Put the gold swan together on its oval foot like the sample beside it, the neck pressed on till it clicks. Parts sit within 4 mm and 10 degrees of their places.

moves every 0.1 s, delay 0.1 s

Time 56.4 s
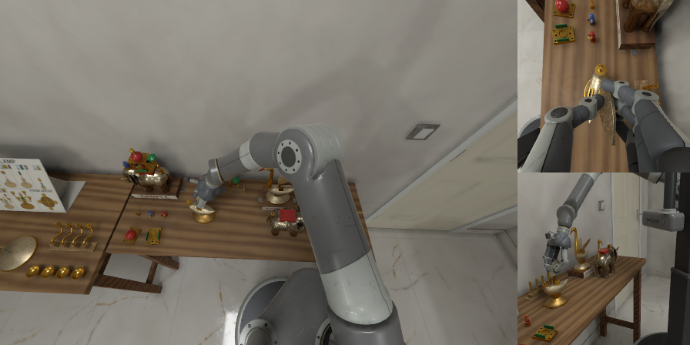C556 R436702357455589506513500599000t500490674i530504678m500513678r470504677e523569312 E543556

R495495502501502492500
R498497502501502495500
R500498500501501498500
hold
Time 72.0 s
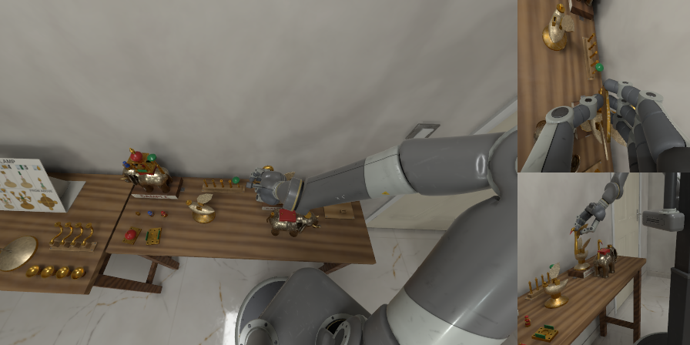C556 R499667355463573558521446582000t500489675i530509678m500512678r470508678e575538283 E543556

R451513491499501499500e462511526
R450515490499502500500e461515527
R451518489e461520527
R453521489500501500500e461524526
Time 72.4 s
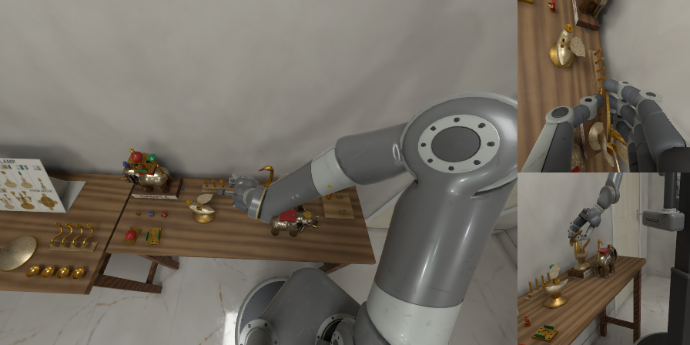C556 R477673351464573558523447582000t500489675i530509678m500512678r470508678e558543295 E543556

R456525488e461528526
R459528486500501500500t500517492m500488495e462531525
R463528486500501500500e464532521
R470527487500501500500e468530516
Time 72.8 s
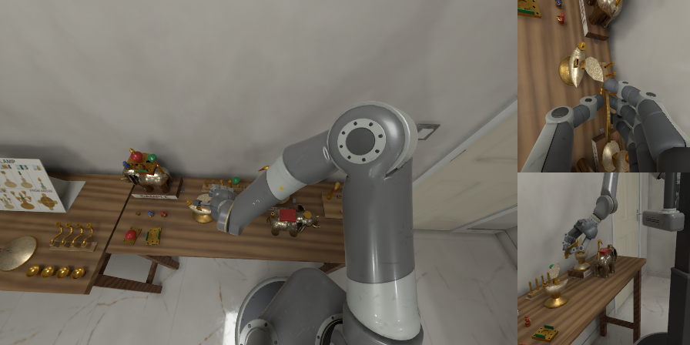C556 R457685346465573558524447581000t500489675i530509678m500512678r470508678e541555307 E543556

R478521490500501500500e476524511
R485514494e485516507
R492507497
R498502498t500515493i500492497m500489495r500493497
